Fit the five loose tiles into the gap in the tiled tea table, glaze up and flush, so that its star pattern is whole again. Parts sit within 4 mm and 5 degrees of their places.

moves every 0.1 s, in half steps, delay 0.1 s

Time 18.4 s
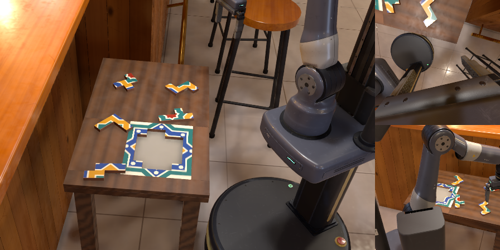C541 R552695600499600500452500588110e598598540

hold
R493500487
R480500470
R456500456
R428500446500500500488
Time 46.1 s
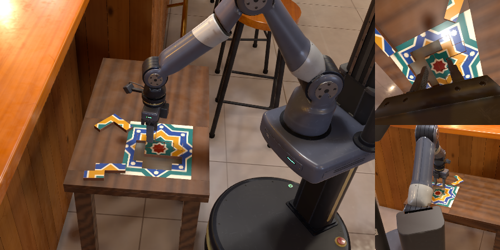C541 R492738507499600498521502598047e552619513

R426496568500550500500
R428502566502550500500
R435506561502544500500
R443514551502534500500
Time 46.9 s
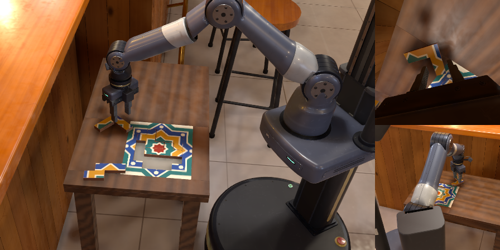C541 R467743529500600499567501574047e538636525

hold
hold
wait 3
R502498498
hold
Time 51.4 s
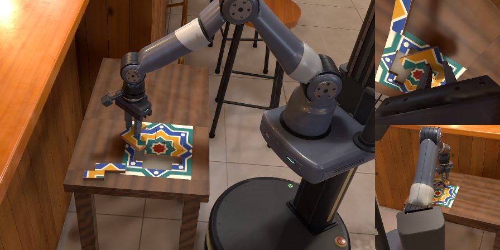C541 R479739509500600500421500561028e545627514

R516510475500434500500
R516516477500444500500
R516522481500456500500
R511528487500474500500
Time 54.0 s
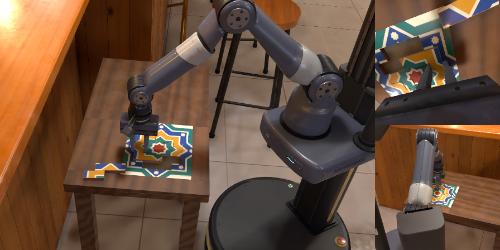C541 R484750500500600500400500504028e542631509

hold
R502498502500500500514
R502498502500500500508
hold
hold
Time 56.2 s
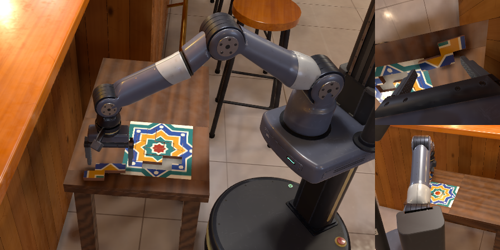C541 R465745479500600500400500494106e536644499

R502510496
R505522492
R504520494
R502510500
hold
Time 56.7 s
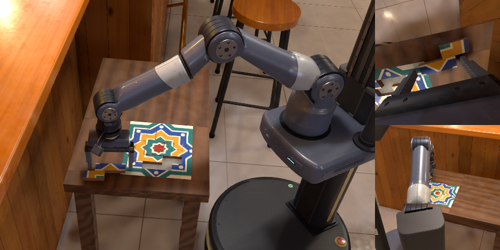C541 R465748478500600500400500494106e535646498

hold
R502498500498500500460
R502498500498500500460
R500498502500500500460
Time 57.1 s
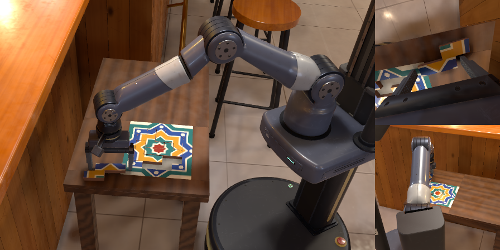C541 R465749478500600499400500494101e535646498

R500498502500500500460
R502500500500500500490
R502500500500500500490
R502496500500500500490
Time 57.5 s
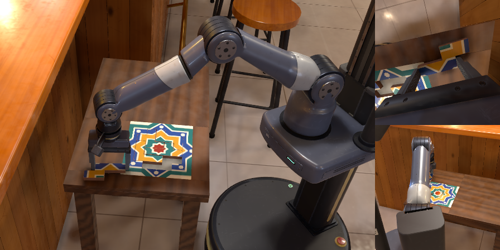C541 R465749478500600499400500494088e535646498

R502482500
R502466500
R502454502
R502450502
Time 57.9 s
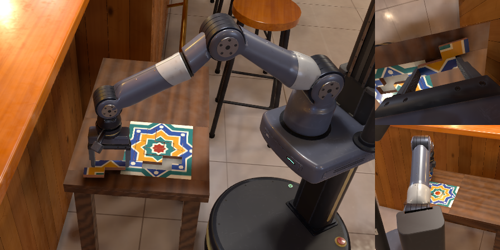C541 R465744478500600499400500494088e536644498

R500468502
R500488500
hold
hold
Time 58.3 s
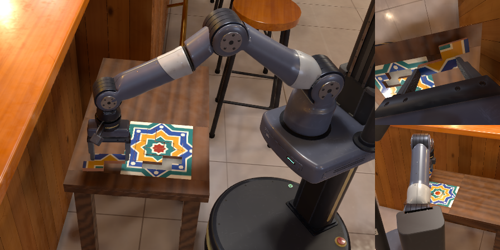C541 R465739478500600499400500494088e537641499

R514496503500512500500
R528494504500526500500
R530494505500544502500
R528496504500562500500
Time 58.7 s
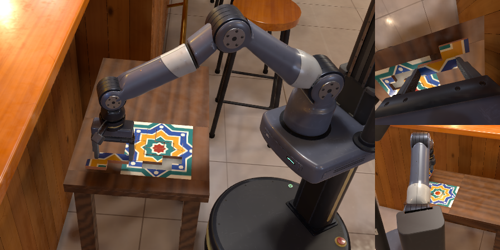C541 R469738479500600499400500508088e539638499

R528498504500574500500
R528498504500578500500
R528496504500578500500
R526498504500578500500
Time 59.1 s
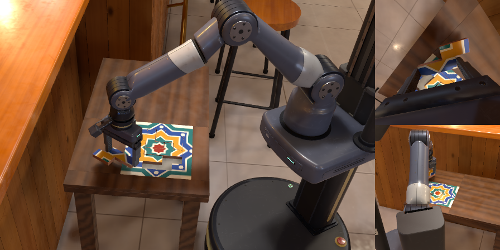C541 R474738480499600499420500560088e542633499

R526498504500578500500
R526496506500580500500
R528496506498580500500
R528498504498578500500
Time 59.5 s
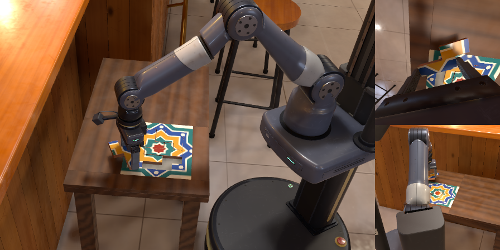C541 R480738481500600500468500595088e545630500

R526498504500578500500
R526498504502578500500
R528500504500578500500
R528500504500578500500
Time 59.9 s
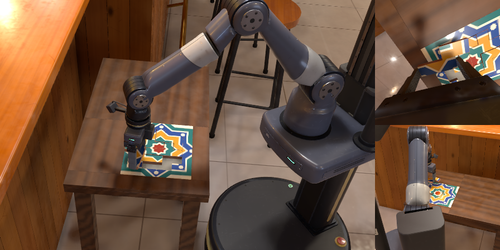C541 R485738482500600500528500596088e547626500

R526500506500578500500
R526502504500580500500
R526502504500580500500
R526504504500578500500
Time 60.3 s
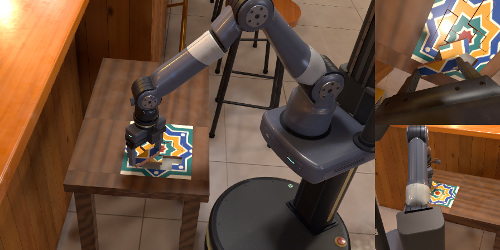C541 R490739482500600500572500569088e550624501

R526506506500576500500
R524508504500570500500
R522514504500560500500
R522520504500546500500
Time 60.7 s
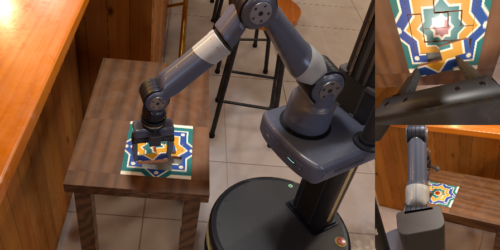C541 R496741483500600500599500514088e552622501

R516524503500526500500
R510526503
R506518503
R502504500500500500500
